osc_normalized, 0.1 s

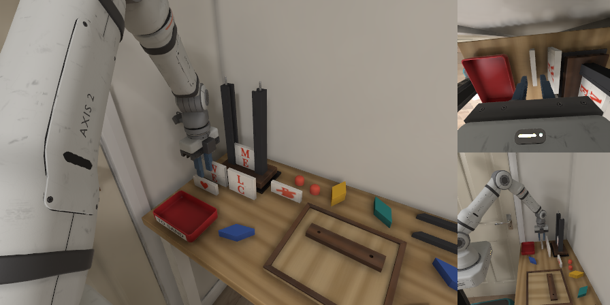R 568 240 81, 0 0 -100, 100 -10 0, 26. Base. Camera 113 -180 526, 68 49 -54, 54 -84 -8

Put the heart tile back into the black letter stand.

[0.003, -0.002, -0.032, 0.000, 0.000, 0.000, 0.52, 0.000, 0.000, 0.000]
